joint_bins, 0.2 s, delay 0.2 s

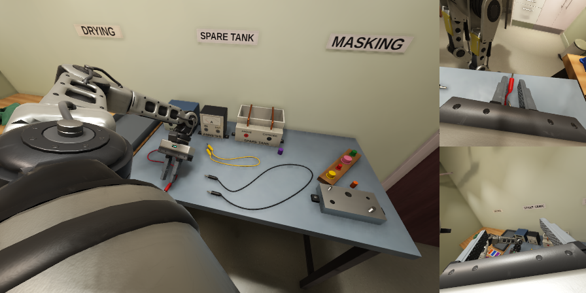R joints 94 17 -40 123 -110 60 50, 291 100 578, 27 96 -7, 95 -27 -14, 110. L joints 65 85 -102 88 -66 98 -153, 183 442 43, -67 -37 -64, -48 88 0, 23. Torso joints 439. Base. Head 50 42. Camera 94 64 498, 48 57 -67, 77 -64 0

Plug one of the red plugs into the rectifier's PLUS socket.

128 128 128 128 128 128 128 255 125 124 127 124 129 124 126 53 128 128 128 128 128 128
